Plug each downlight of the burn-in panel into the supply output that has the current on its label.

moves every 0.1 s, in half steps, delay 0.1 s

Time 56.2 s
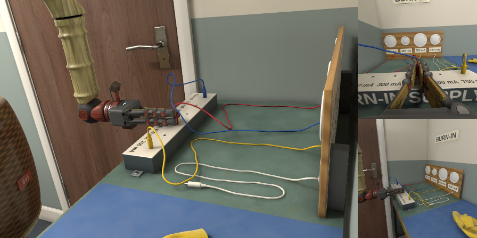C523 R483589459590501457457499410010e412484482

R496496500
hold
hold
hold
hold
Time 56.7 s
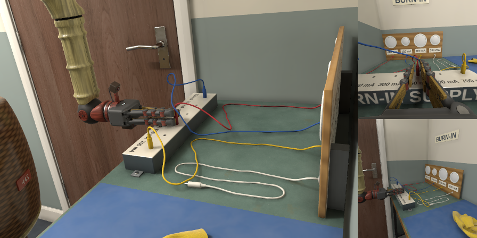C523 R483589460590500457457500410023e412485482

hold
hold
hold
R489494502
R483492506
R471488511501500502500
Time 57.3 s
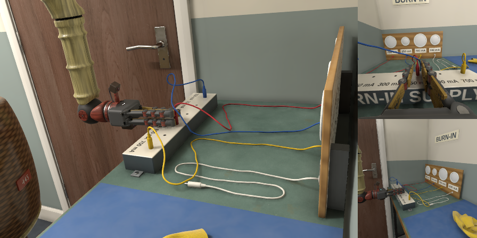C523 R482589460590500457457500410024e411485482

R464482514503500505500
R460466516505500511500
R465452513508500516500
R478436510512500523500
R488426503514500529500
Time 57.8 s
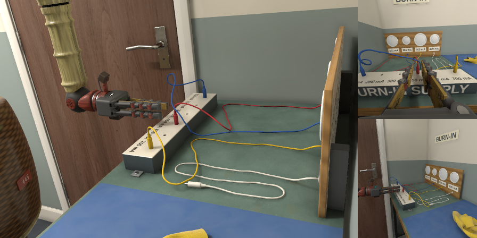C523 R474583464590508457457500410025e403473484

R497424492514502534500
R503432479515502535500
R514450458517500534500
R522466441517498534500
R530482421515498535500
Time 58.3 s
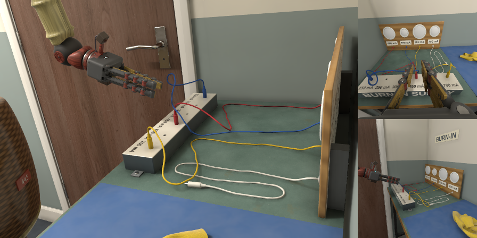C523 R473567461583540461458500409024e392440466

R534490409515498535500
R536496404515498535500
R536498404515498535500
R536500404514498534500
R535500406514498534500
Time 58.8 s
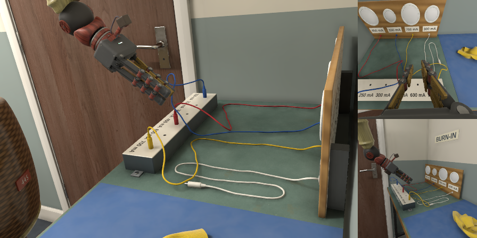C523 R483565438566569471460500408024e390425442

R529500420511498529500
R523500433509498525500
R517502442507498522500
R515498450505498518500
R512498459504500514500e538498478
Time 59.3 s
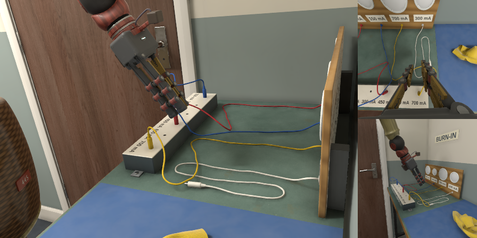C523 R491566419547586481462500407024e401418429

R512498466505500511500
R508498469505498511500
R508500469503498512500
R512500471505498511500
R513502468507498515500
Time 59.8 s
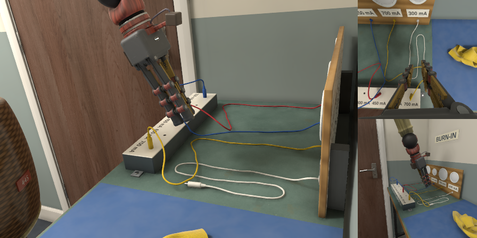C523 R494566409537592485463500407024e408417423

R515512460508498521500
R516526454510498527500
R516544461512498530500
R513560475513498532500
R506564487510500527500
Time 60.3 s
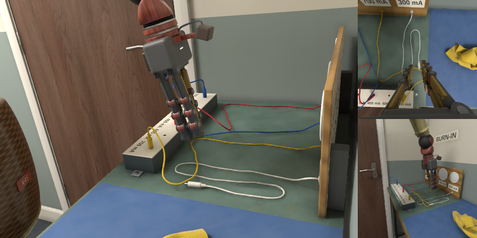C523 R499572399517598493464500407025e419425415

R500558496508500521500
R496540500506500513500
R496524500
R497510499500500500500
R497504499500500500500
